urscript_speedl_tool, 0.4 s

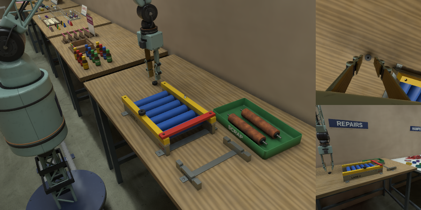R -84 648 1340, 0 100 0, 64 0 -77, 48. Base. Camera 715, -5 54 84, 100 10 0

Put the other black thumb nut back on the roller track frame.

speedl(in_tool([-0.002, -0.002, 0.040, 0.00, 0.00, 0.00]), a=5)
rq_move(185)
set_base([0.000, 0.000, 0.000])
